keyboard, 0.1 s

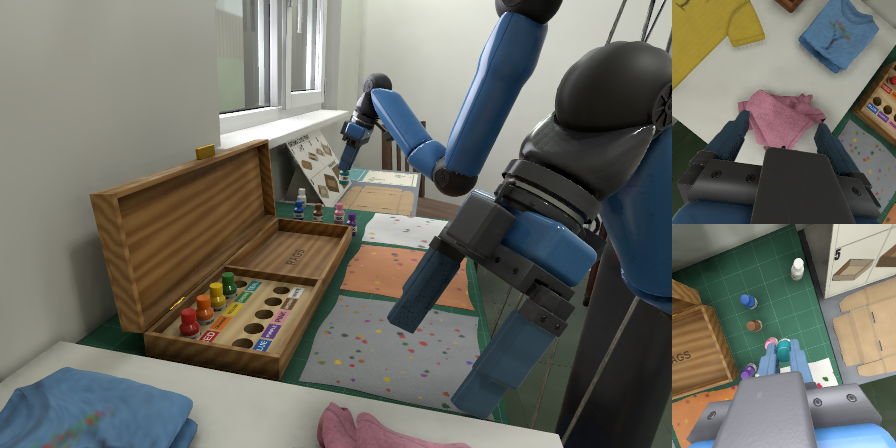R 36 233 1180, -32 94 13, 35 -1 94, 19. L 87 196 280, -50 85 -16, -30 0 95, 94. Base. Camera 391, 1 33 95, 100 -4 0

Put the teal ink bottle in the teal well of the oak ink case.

R> a9 s21 q1 x5
